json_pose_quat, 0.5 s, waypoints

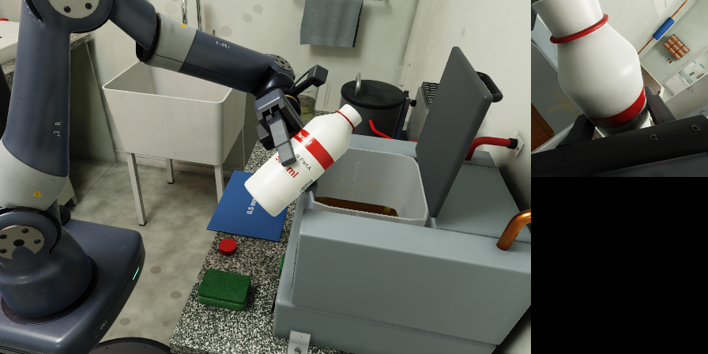R 492 87 335, 37 -90 -22, -44 -38 81, 65. Camera 523 -347 646, -14 79 -60, 98 20 3
{"arm": {"position": [0.492, 0.087, 0.335], "rotation": [0.552, 0.777, -0.078, 0.292], "gripper": 0.065}}

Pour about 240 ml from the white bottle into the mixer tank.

{"arm": {"position": [0.483, 0.090, 0.334], "rotation": [0.539, 0.782, -0.082, 0.303], "gripper": 0.055}}
